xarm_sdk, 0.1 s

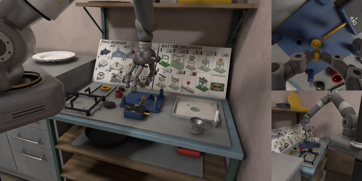R 606 63 902, 0 0 -100, -99 15 0, 11, tips 0 -19 175, 30 77 180, 0 16 177, -30 77 180. Base. Camera -9 -561 1231, 61 69 -39, 75 -66 2
arm.set_servo_cartesian([606.2, 62.8, 901.8, 179.9, -0.2, -98.5])
arm.set_gripper_position(64)
arm.move_thumb(0.0, -19.3, 174.7)
arm.move_index(30.3, 76.9, 180.0)
arm.move_middle(0.0, 15.5, 177.4)
arm.move_ring(-30.3, 76.9, 180.0)
base.move(0.0, 0.0, 0.0)

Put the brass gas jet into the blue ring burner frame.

arm.set_servo_cartesian([608.0, 66.5, 885.6, 180.2, 0.0, -98.5])
arm.set_gripper_position(0)
arm.move_thumb(0.0, 2.2, 164.8)
arm.move_index(30.3, 76.9, 179.9)
arm.move_middle(0.0, -18.7, 158.7)
arm.move_ring(-30.3, 76.9, 179.9)
base.move(0.1, 0.0, 0.0)
